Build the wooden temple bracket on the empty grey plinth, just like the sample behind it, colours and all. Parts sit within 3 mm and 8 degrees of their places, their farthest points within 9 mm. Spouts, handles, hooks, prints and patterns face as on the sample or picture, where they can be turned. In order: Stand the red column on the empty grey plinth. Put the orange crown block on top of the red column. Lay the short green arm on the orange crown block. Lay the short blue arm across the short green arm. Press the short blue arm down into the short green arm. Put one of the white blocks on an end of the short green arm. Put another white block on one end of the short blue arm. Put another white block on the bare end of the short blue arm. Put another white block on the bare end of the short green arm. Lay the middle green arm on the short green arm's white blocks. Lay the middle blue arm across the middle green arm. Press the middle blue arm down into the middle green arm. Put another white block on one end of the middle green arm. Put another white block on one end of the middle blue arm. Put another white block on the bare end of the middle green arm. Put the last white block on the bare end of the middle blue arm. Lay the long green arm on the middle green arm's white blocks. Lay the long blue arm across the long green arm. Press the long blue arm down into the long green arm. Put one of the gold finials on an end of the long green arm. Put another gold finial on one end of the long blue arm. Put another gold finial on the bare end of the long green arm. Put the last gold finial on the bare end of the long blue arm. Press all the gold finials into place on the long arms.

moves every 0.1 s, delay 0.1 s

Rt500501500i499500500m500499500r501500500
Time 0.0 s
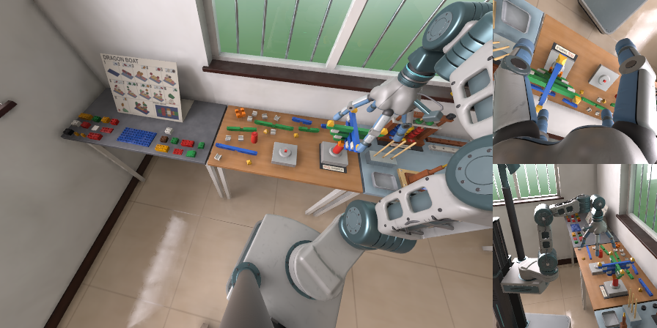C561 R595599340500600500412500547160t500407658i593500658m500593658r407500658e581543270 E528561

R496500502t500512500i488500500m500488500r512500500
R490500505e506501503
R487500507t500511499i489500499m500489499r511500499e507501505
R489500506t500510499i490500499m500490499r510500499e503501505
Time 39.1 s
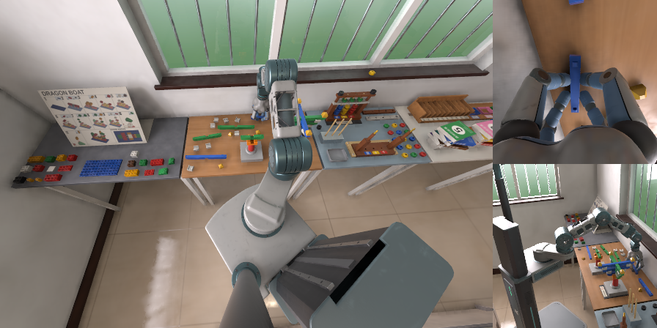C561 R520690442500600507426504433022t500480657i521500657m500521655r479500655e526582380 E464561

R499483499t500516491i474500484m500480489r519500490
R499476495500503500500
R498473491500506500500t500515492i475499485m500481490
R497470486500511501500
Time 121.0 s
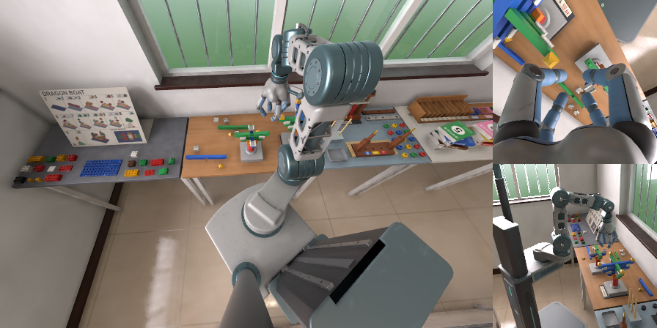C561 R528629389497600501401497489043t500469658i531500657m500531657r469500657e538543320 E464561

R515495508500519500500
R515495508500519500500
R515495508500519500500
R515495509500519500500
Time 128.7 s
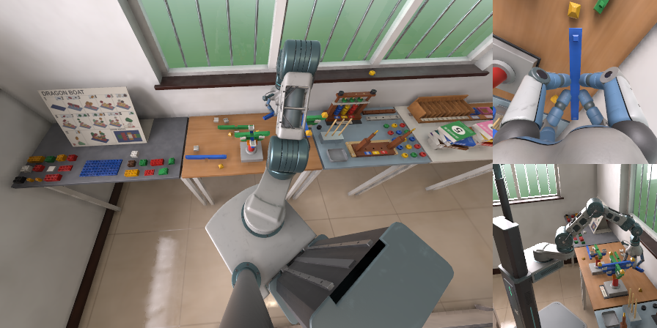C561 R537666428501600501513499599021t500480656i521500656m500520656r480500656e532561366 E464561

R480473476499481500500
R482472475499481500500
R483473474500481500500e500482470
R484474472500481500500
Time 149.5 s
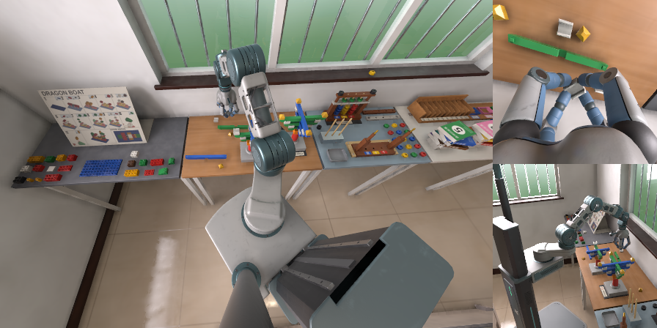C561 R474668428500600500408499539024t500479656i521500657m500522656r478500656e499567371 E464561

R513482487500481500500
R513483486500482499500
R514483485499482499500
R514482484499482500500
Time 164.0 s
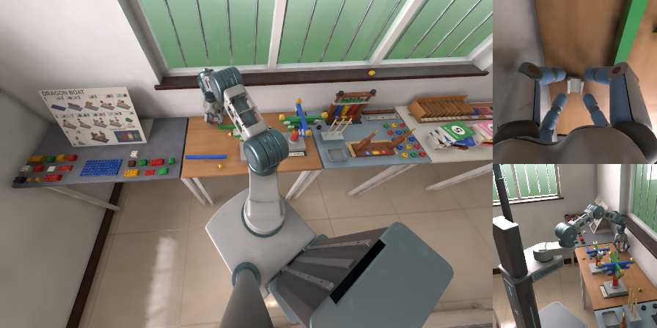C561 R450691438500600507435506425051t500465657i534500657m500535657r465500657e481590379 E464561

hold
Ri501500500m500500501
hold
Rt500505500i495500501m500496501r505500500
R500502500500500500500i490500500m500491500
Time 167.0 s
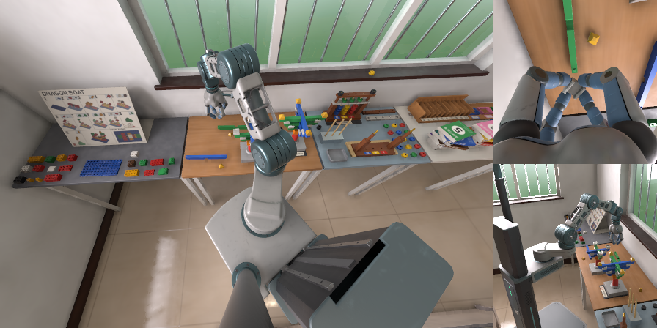C561 R460662418500600501421500439024t500477656i520500656m500521656r477500656e495563364 E464561

R525467465499514499500
R526469464499514500500
R527470463499514500500
R528472463499514500500
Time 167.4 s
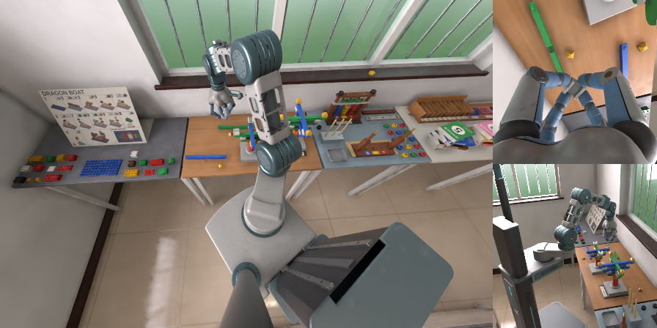C561 R471648403500600501410500456024t500477656i520500656m500521656r477500656e507551349 E464561

R529474462499515499500
R530476462499514499500
R530477461499514500500
R531480460498513500500
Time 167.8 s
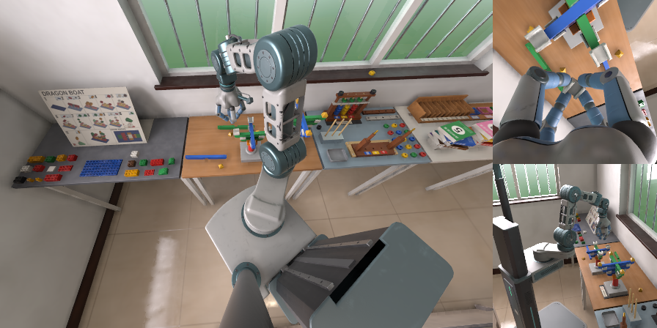C561 R484638387500600501403500476024t500477656i520500656m500521656r477500656e520544331 E464561

R532483460498512500500
R533487459499512500500e537499460
R532494460499511499500
R532501462499509499500
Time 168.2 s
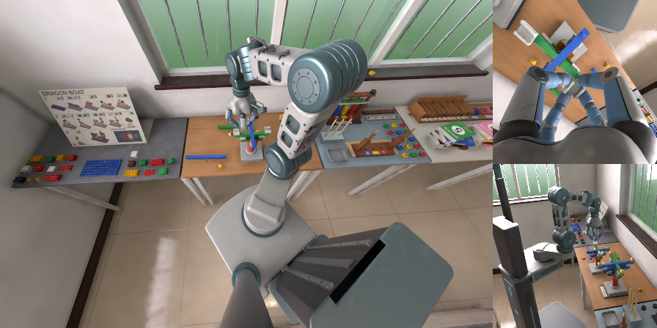C561 R497633371500600501400500493024t500477656i520500656m500521656r477500656e535543314 E464561

R526511468499505500500
R519519476499502500500e517502486
R511522486e509498499
R505520494e502497507
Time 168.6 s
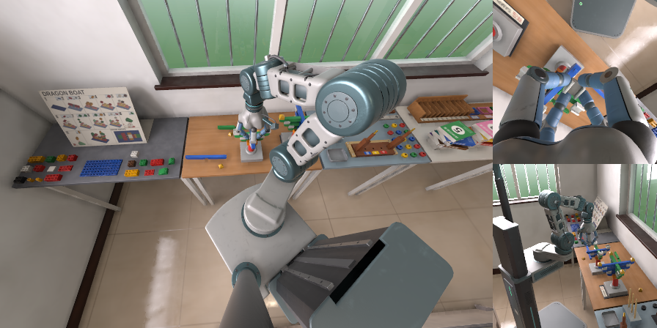C561 R505639360500600500400500498024t500477656i520500656m500521656r477500656e543544307 E464561

R502516498e499498508
R501511499e499498506
R500506500
R500502500
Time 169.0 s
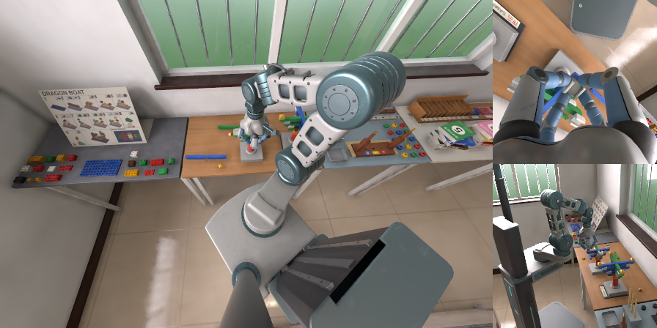C561 R506644359500600500400500498024t500477656i520500656m500521656r477500656e543543309 E464561

hold
hold
R500502500500504500500
R499504499500508501500
R499505499500508501500
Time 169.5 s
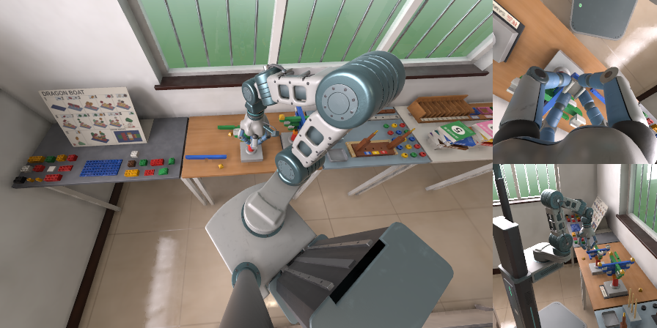C561 R506645359500600500400500501024t500477656i520500656m500521656r477500656e543543309 E464561

R500504499500506501500
R500503500t500503499m500492496
R500502500
hold
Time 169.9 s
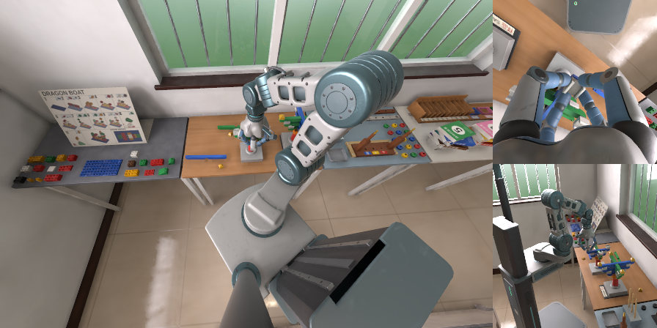C561 R506647359499600500400499509024t500477656i520500656m500521656r477500656e542543310 E464561

R500502500e503499503
hold
hold
hold
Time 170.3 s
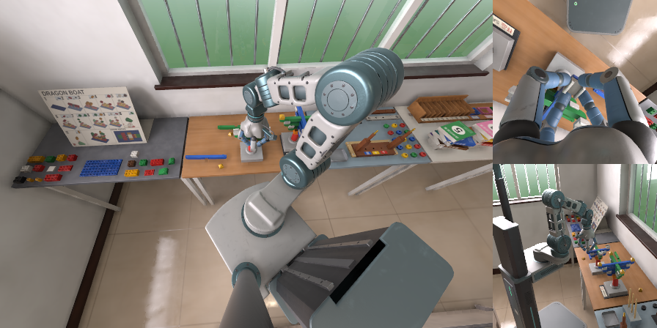C561 R506647359499600500400499508024t500477656i520500656m500520655r477500656e543543311 E464561

hold
hold
R500500500t500502499i496500498m500496498r504500498
R500499500t500501500i499500500m500499500r500500501
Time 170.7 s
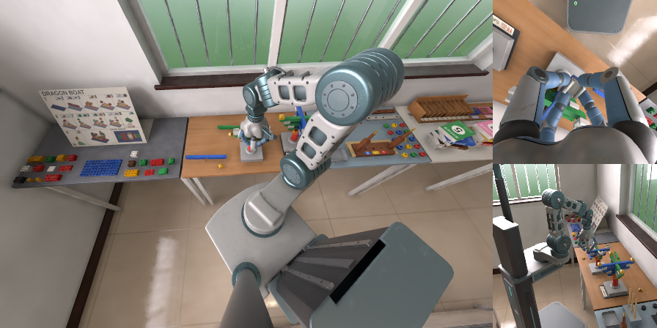C561 R506647359499600500400499508024t500477656i521500656m500521655r477500656e543543311 E464561

R500498500t500498500i502500500m500502500r498500500
R500497500t500496500i504500500m500504500r496500500
R500489501t500493500i508500500m500507500r494500500
R499481503i508500501m500508501
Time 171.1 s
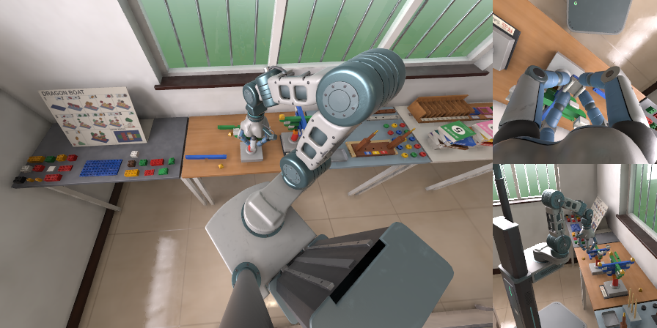C561 R506645359499600500400499508032t500473656i525500656m500525656r473500656e544543309 E464561

R495476513501498500500t500496501r496500501
R490477525500495499500i504500501m500504501r497500501
R485481538500491499500
R482487546500488500500
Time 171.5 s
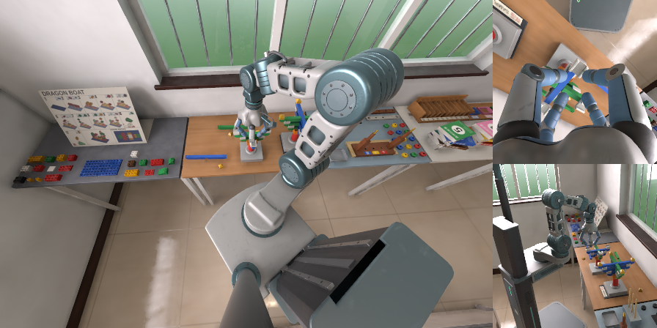C561 R502635369499600500400499501043t500469657i531500657m500531657r469500657e540543314 E464561

R481493550500486500500
R481498551500484500500
R481505551501483500500
R481510550501482500500
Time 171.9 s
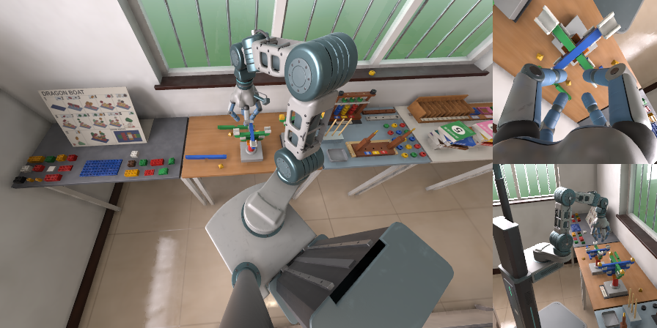C561 R494634390499600499402499479043t500469657i531500657m500531657r469500657e529545331 E464561

R481516549501482499500
R482522547502482500500e478521542
R484529543502482500500
R487535539501482500500
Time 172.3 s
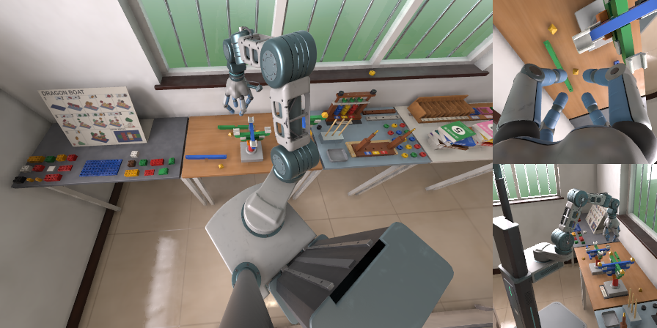C561 R487643410500600499411500454043t500469657i531500657m500531657r469500657e518553350 E464561

R487542534501483500500
R489547527501484500500
R493550519502485500500
R496551513502487500500
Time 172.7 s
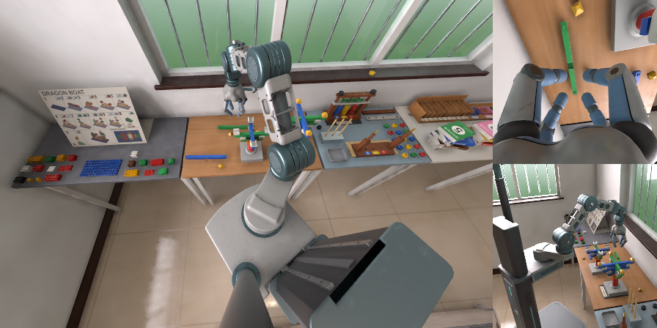C561 R483662422500600499425500434043t500469657i531500657m500531657r469500657e511565364 E464561

R498548506501492500500
R500542502501496500500
R500532499
R501524498
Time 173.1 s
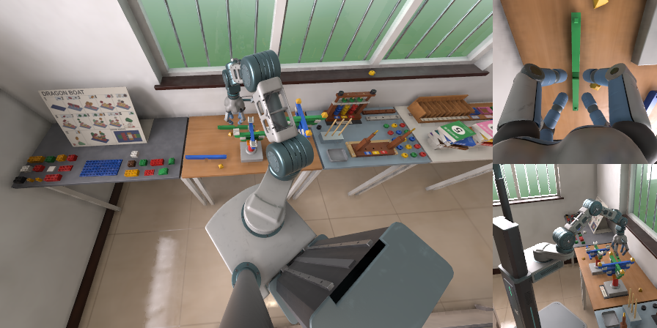C561 R483679423501600500430500428043t500469657i531500657m500531657r469500657e508573370 E464561

R501515498
R500509500
R500505500
R500502500
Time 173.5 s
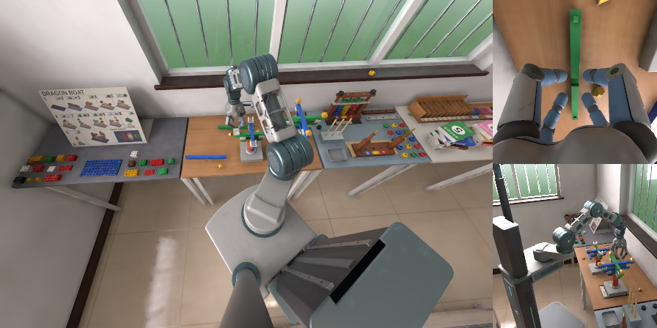C561 R483684423500600500430500428043t500469657i531500657m500531657r469500657e507575371 E464561

hold
hold
R498507499r501500500
R497513499500500501500t500504499i495500499m500496499r506500498
R498514500t500501500i501500500m500501500r501500500
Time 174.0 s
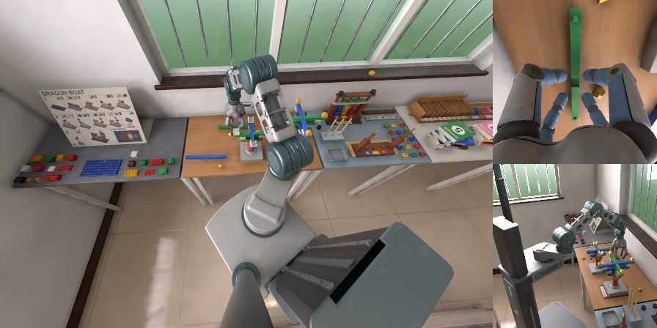C561 R482686423500600500430500428043t500469657i531500657m500531657r469500657e506576372 E464561

R500510500t500503499i496500499m500496499r504500499e501508502
R500506500t500499501i501500501m500501501r498500501
Rm500500501
Ri501500501
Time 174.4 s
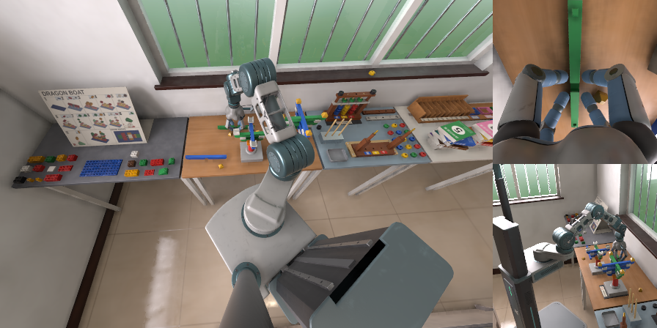C561 R482690423500600500430500428039t500471657i529500657m500529657r472500657e506579373 E464561

hold
Rt500506500i494500500m500494500r506500500
Ri489500500m500490500r510500500
Rt500506500i495500500m500495500r505500500
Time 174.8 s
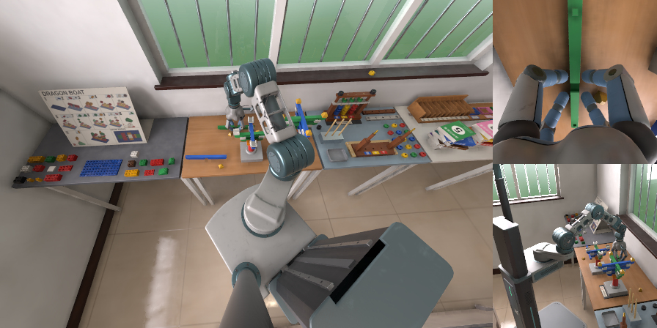C561 R482690423500600500430500428032t500474658i526500658m500526658r474500658e506579372 E464561

Rt500506500i494500500m500495500r505500500
Rt500504498i495500497m500495497r505500497
Rt500509495i485500493m500485493r515500493
R500498500t500514492i477500487m500477488r522500488
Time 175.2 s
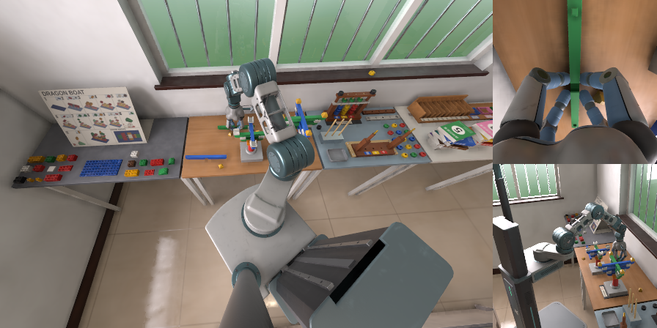C561 R482690423500600500430500428025t500478657i522500657m500522657r478500657e506579372 E464561

R500488500t500513493i479500489m500480489r520500489
R500475499t500513493i477500488m500478488r522500488
R501461498t500514493i476500487m500477487r523500487
R502452496500499500500t500515493i475500486m500476486r524500486
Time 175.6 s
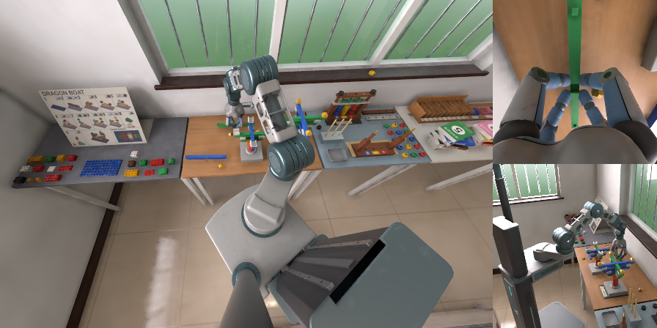C561 R482680422499600501430500428022t500479656i520500656m500521656r479500656e508573369 E464561

R504447493m500475486r525500486
R505446490
R507446485499499500500
R508448482499498500500
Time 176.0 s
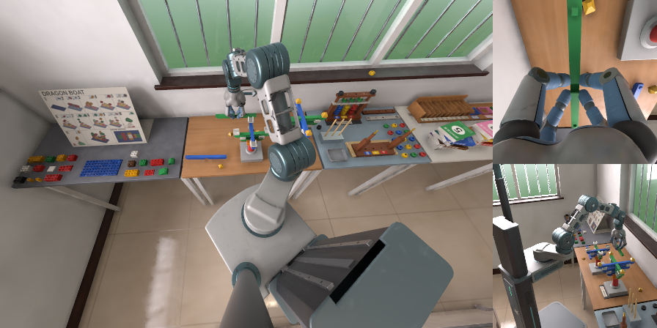C561 R484658418499600501431500427022t500479656i520500656m500520656r480500656e513561359 E464561

R511450477
R513453473499498499500e520480468
R516456468
R518460465499498500500
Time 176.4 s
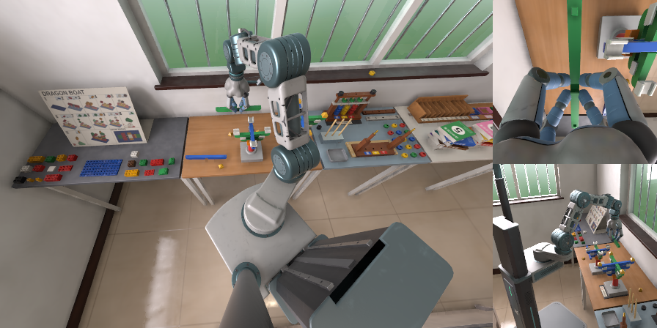C561 R490638407500600501433500426022t500479656i520500656m500520656r480500656e522551345 E464561

R520467460t500514493m500476486r524501487
R521475456499499500500
R522486455499499500500
R522498457
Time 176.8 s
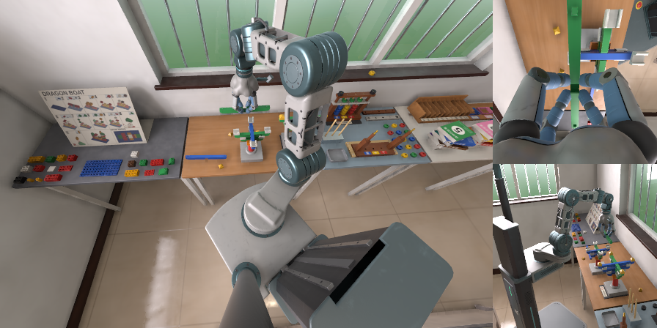C561 R498627390499600501435500424022t500479656i520500656m500520656r480500656e532545328 E464561

R518511465499499500500
R513520474
R507522485
R503520494
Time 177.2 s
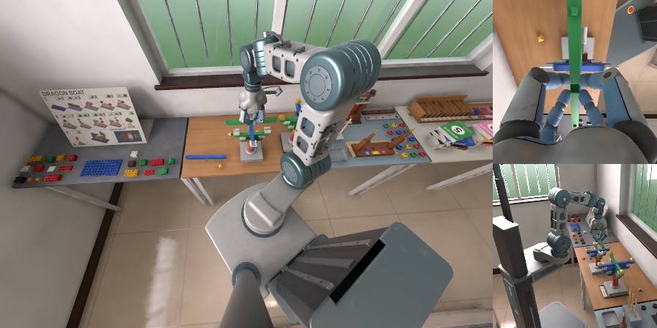C561 R504634378499600501435500424022t500479656i520500656m500520656r480500656e538543319 E464561

R501514498
R500509499
R500505499
hold
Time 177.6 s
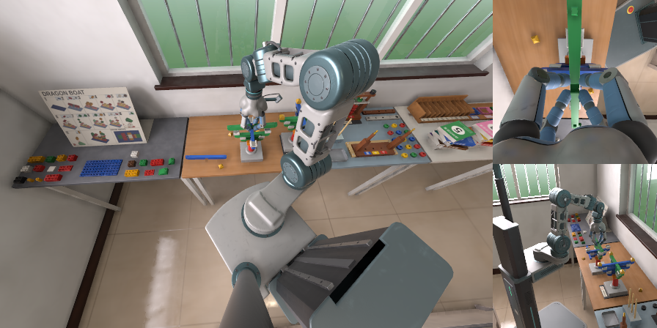C561 R504638377499600500435500424022t500479656i520500656m500520656r480500656e538544320 E464561

hold
hold
R500503501499501500500
R501507502498502499500
R501509502
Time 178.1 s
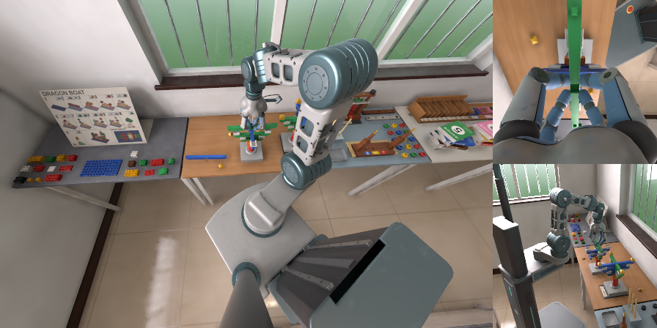C561 R505640378500600499434499425022t500479656i520500656m500520656r480500656e537544322 E464561

R500509500499500500500
R500508499
R501509500500501500500
R500510500i475501485r524501486
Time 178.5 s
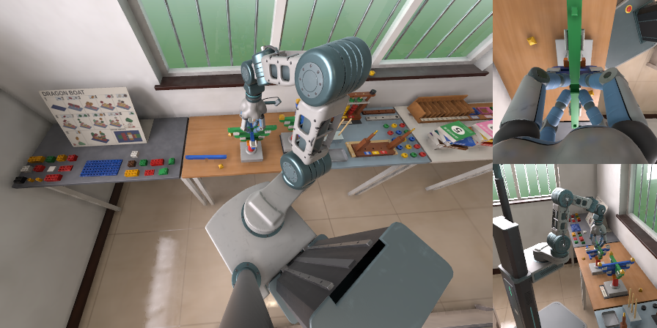C561 R504643378500600498434498425022t500479656i520500656m500520656r480500656e536544324 E464561

R500510500i476501486r524501486
R501510500i476501486r524501486
R500506500i475501486m500476486r525501486
R501502500t500516491i475500485m500475485
R500499500r525500485
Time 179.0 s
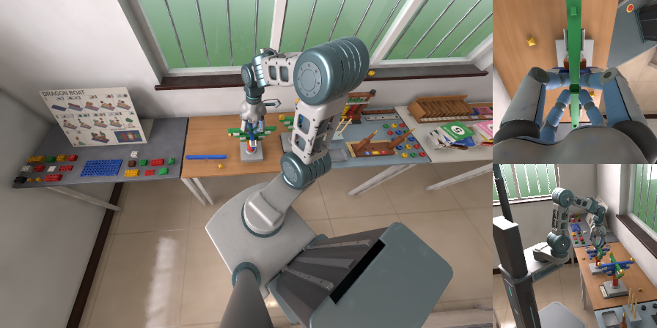C561 R504644378499600498434498425022t500479656i520500656m500520656r480500656e536544324 E464561

R500499500t500516492
Ri474500485m500474485r526500485
hold
R500499500
Rt500513494i479500489m500480489r520500489
Rt500504498i493500497m500493497r507500497
R500498500t500499500i501500500m500501500r499500500
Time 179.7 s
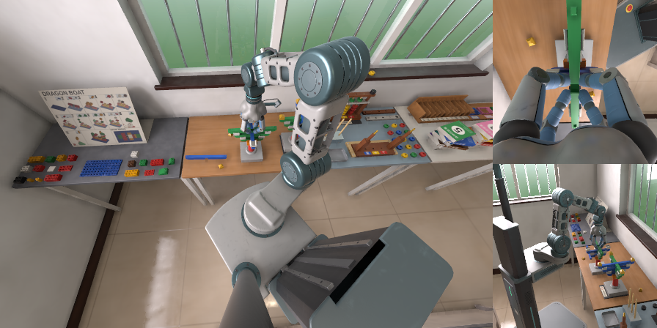C561 R505644378500600498433498425023t500479656i520500656m500521656r479500656e536544324 E464561

Rt500497500i503500500m500503500r497500500
R500496500t500495500i505500500m500505500r495500500
R499489500t500493500i507500500m500507500r493500500
R497481500t500493501i508500500m500507500r493500500
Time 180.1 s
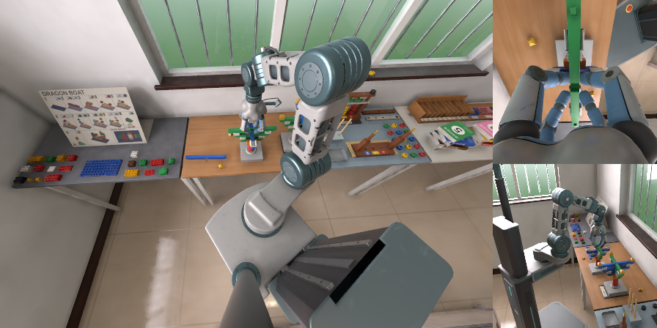C561 R505642378500600498433498425033t500473656i525500657m500526657r474500656e536544323 E464561

R488477498t500497501i505500501m500504501r496500501
R477477497
R464482495
R454489494
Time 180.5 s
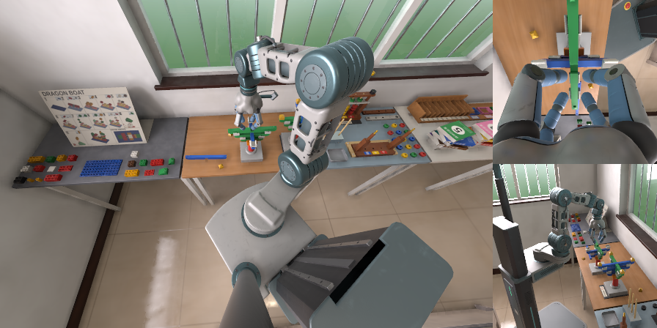C561 R496633377500600498433499425041t500470657i531500658m500530657r470500657e534543322 E464561

R449497493500501500500
R449503492
R450510493500501500500
R451516493
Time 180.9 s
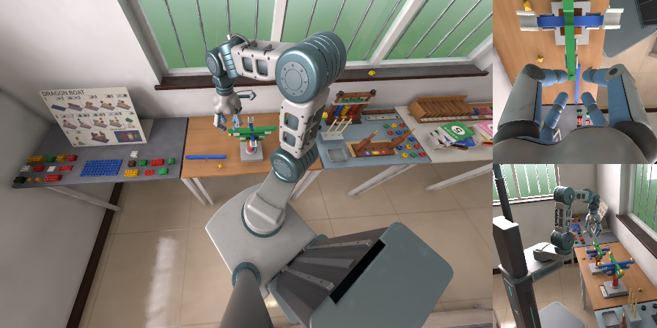C561 R474633374500600498432499426040t500470657i531500658m500530658r470500657e523544328 E464561

R453523494501501500500e468509516
R457528494
R462534494501501501500
R466538496
